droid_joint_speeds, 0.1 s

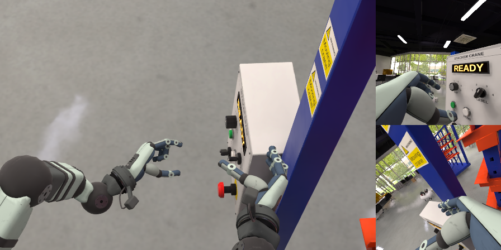R joints 154 59 73 122 63 9 61, 508 -190 1359, 65 73 -20, 68 -68 -27, 81, tips 13 -10 103, 18 89 104, 3 90 105, -11 90 102. L joints 118 -11 -1 98 -54 65 7, 609 -17 1064, 47 -80 -36, -82 -25 -51, 34, tips 13 -7 105, 13 -72 105, 6 -37 61, -8 -34 55. Torso joints 774. Camera 48 -245 2193, 49 18 -85, 37 -93 2

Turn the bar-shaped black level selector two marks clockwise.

[0.00, 0.00, 0.00, 0.01, 0.00, 0.00, 0.00, 0.00, 0.000, 0.000, 0.000, 0.000, 0.000, 0.000, 0.000, 0.000, 0.000, 0.000, 0.000, 0.000, -0.01, 0.03, -0.01, 0.02, -0.09, -0.01, -0.10, 0.41, 0.000, 0.013, 0.000, 0.000, -0.017, 0.000, 0.000, 0.000, 0.000, 0.000, 0.000, 0.000, 0.001]
